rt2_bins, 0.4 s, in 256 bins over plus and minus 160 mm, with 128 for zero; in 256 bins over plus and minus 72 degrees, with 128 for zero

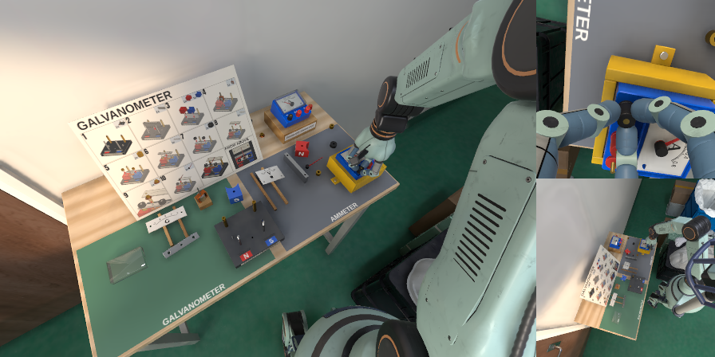R 425 -88 89, 0 0 -100, 99 16 0, 11, tips 0 -13 146, 13 6 146, -11 7 146. Base. Camera 40 206 678, 53 -3 -85, -7 -100 0

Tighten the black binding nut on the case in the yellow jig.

0 128 128 128 128 129 80 255 128 128 128 127 128 128 128 127 128 128 128 128
